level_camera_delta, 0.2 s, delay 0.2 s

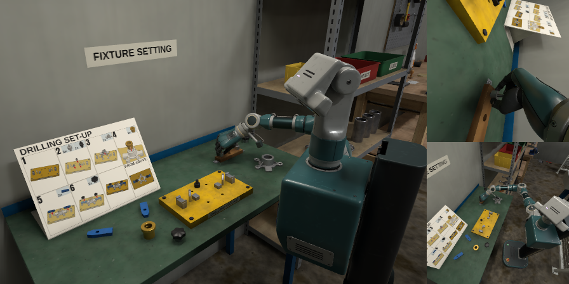R 41 639 1271, -28 83 47, -87 -1 -50, 8, tips 16 31 124, 15 64 125, 7 44 71, -10 40 64, -21 39 57. Base. Camera 678, 0 42 91, 100 0 0

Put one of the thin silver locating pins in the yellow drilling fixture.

R500494500500500500492t501516495i502484495m500500495r500500495l501500497 B500500500
